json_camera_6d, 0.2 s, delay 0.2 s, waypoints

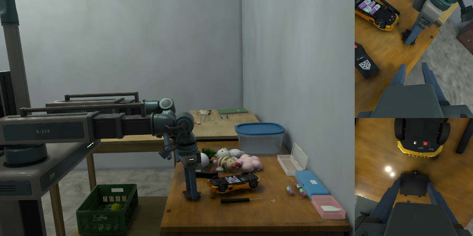R 48 248 1049, 11 97 21, 23 18 -95, 58. L -14 150 1169, 12 81 -57, -75 -31 -59, 34. Camera 1227, -6 -98 -20
{"right": {"position": [0.048, 0.248, 1.049], "rotation": [0.966, -0.152, 0.208, 0.235, 0.184, -0.954], "gripper": 0.058}, "left": {"position": [-0.014, 0.150, 1.169], "rotation": [0.651, -0.499, -0.572, -0.750, -0.306, -0.587], "gripper": 0.034}}

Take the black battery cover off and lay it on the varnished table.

{"right": {"position": [0.048, 0.252, 1.050], "rotation": [0.966, -0.157, 0.208, 0.236, 0.186, -0.954], "gripper": 0.048}, "left": {"position": [-0.014, 0.153, 1.170], "rotation": [0.651, -0.499, -0.572, -0.750, -0.305, -0.587], "gripper": 0.034}}
